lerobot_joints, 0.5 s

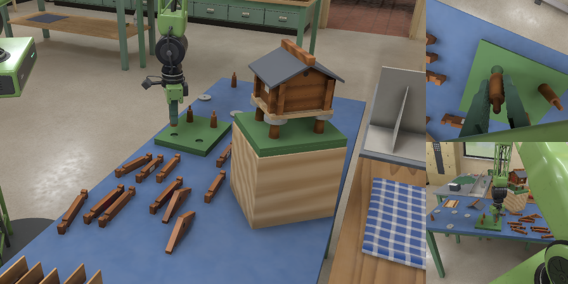R joints 14 50 133 1 -3 -15, 619 -142 67, 0 0 -100, 0 100 0, 21. Torso joints 782. Base. Camera 475 -1345 676, 19 85 -49, 98 -21 2
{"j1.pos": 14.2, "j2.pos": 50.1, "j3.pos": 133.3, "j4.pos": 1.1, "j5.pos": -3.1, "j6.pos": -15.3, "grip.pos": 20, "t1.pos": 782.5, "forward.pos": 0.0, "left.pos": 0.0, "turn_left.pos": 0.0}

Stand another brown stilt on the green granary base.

{"j1.pos": 14.2, "j2.pos": 53.7, "j3.pos": 132.8, "j4.pos": 0.8, "j5.pos": -6.4, "j6.pos": -15.0, "grip.pos": 11, "t1.pos": 782.4, "forward.pos": 0.0, "left.pos": -0.1, "turn_left.pos": 0.0}
